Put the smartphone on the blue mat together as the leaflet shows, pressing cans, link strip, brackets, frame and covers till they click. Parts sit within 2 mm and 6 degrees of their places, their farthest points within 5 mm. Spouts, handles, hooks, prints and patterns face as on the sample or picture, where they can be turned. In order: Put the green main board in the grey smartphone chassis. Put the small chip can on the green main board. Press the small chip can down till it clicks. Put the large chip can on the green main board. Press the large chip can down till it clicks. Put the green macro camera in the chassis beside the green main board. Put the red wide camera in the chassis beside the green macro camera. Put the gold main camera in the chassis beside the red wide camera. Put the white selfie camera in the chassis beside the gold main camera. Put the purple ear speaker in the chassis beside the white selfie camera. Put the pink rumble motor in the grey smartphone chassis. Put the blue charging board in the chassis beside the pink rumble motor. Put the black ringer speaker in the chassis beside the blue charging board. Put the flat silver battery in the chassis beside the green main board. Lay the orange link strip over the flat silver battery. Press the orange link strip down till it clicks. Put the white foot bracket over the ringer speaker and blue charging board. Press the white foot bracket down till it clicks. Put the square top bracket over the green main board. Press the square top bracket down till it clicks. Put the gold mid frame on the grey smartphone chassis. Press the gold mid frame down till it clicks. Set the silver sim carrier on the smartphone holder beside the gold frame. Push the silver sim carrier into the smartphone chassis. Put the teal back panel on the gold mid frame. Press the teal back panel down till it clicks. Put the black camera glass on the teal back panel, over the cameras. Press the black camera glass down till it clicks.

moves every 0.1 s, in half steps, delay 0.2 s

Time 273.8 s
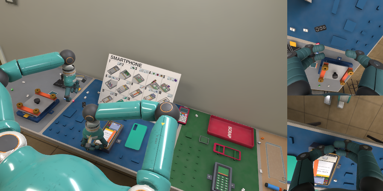C540 R464711399501600498400501504000t500490628i512505630m488508629e535635388 L424688464500600497493497400047t500533630i512468631m488468631e365634419

Rt500499500i500502500m500501500
Rt500493501i500509501m500507501
Rt500489502i500514502m500511502
Rt500490501i500513501m500510501
Rt500494501
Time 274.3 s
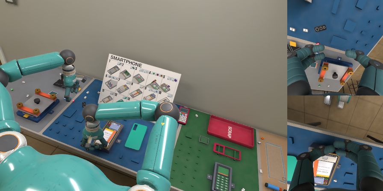C540 R464711399501600498400501504009t500486629i512511630m488513630e535635388 L424688464500600497493497400047t500533630i512468631m488468631e365634419

hold
hold
hold
hold
